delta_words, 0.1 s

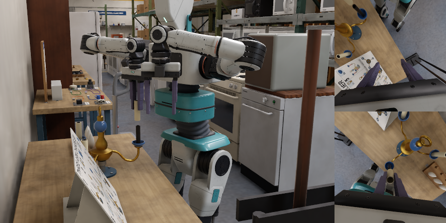R -129 314 1489, 0 100 1, -82 -1 58, 24. L -22 269 1210, 0 100 0, 99 0 -10, 78. Base. Camera 597, 0 22 98, 100 0 0

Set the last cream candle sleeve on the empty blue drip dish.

R right 3 down 11 near 3 tipaway 0 close 6 L up 1 away 1 tipaway 0 B500500500
